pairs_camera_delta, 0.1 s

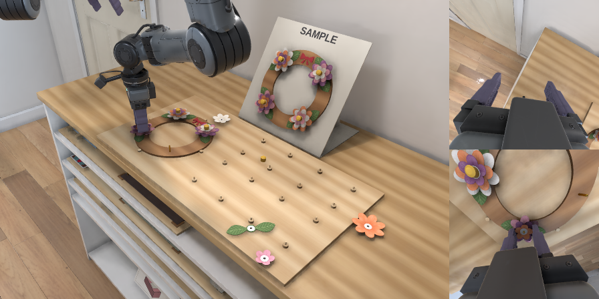R -229 -71 1099, 0 83 56, 33 53 -78, 35. L -410 -497 1402, 22 51 83, 87 28 -40, 94. Base. Camera 612, 0 -82 -57

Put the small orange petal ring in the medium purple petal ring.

R: position x=+0 y=+0 z=+0 grip=+8 | L: position x=+0 y=+0 z=+0 | base forward=+0 left=+0 turn_left=+0.0
